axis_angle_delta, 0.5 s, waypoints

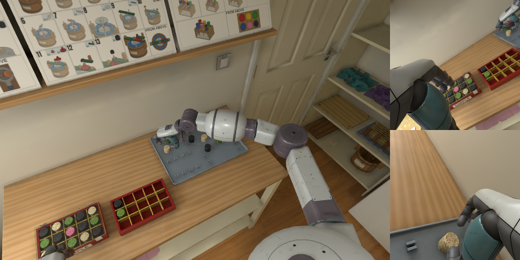R 920 -5 51, 3 3 -100, 71 70 4, 28, tips 24 25 133, 25 91 135, 8 54 93. L 425 450 331, 0 -1 -100, -100 -1 0, 119, tips 21 14 152, 30 -130 154, 6 -130 154. Base. Camera 199 222 1024, 58 -32 -75, -47 -88 1

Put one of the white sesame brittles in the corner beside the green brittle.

right position: 0.1 -0.1 -2.1; gripper: 1.9; thumb: 0.0 0.5 0.0; index: 0.1 -0.7 0.0; middle: 0.0 0.0 0.0
left position: 0.0 0.0 0.0
base: 0.0 0.0 0.0
